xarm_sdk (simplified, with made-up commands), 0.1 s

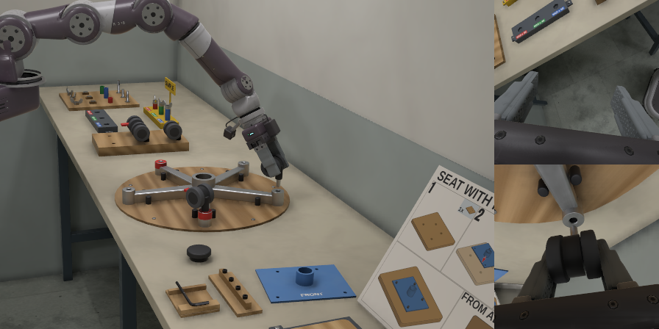R 332 -755 963, 0 -53 -85, 100 0 0, 51. L 437 246 1071, 46 -50 -73, -88 -22 -41, 94. Base. Camera -1292 -1335 1549, 88 36 -32, 39 -92 4
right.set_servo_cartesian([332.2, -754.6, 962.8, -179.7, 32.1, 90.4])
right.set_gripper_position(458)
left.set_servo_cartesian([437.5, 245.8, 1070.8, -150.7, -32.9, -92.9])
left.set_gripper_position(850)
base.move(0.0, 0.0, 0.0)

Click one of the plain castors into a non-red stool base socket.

right.set_servo_cartesian([332.5, -755.0, 957.3, -180.1, 31.7, 90.2])
right.set_gripper_position(369)
left.set_servo_cartesian([437.5, 246.0, 1070.7, -150.8, -32.9, -92.9])
base.move(0.1, 0.0, 0.0)
